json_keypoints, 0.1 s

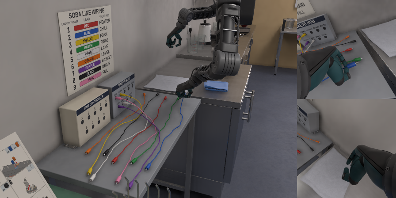R 335 -258 264, -21 1 -98, 98 0 -21, 4, tips 17 33 106, 18 61 108, 6 43 74, -10 40 66. L 231 53 34, -2 -30 -95, -100 -2 2, 0, tips 17 -37 106, 19 -54 108, 7 -45 63, -10 -43 56. Base. Camera 83 1600 672, 21 -90 -39, -97 -23 0
{"right": {"points": [359.9, -258.6, 381.7, 322.9, -257.6, 266.9, 346.8, -257.6, 261.8], "thumb": [17.3, 32.9, 106.2], "index": [18.0, 61.4, 107.5], "middle": [6.2, 43.3, 74.1], "ring": [-10.2, 40.4, 66.2]}, "left": {"points": [233.0, 88.7, 148.2, 221.2, 52.4, 34.0, 241.1, 52.9, 33.5], "thumb": [17.4, -36.6, 105.8], "index": [19.3, -54.3, 107.6], "middle": [6.7, -44.9, 62.6], "ring": [-9.9, -42.6, 55.7]}, "base": [0.0, 0.0, 0.000]}

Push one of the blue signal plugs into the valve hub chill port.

{"right": {"points": [360.0, -258.9, 381.8, 322.8, -258.0, 267.1, 347.0, -258.0, 261.9], "thumb": [17.4, 32.4, 106.7], "index": [17.4, 61.0, 108.0], "middle": [6.1, 43.8, 74.2], "ring": [-9.8, 40.4, 66.3]}, "left": {"points": [262.4, 114.8, 156.2, 255.0, 76.3, 42.4, 274.3, 81.3, 41.2], "thumb": [17.9, -41.2, 103.8], "index": [19.8, -50.2, 105.0], "middle": [6.7, -45.0, 62.2], "ring": [-9.9, -42.8, 55.5]}}
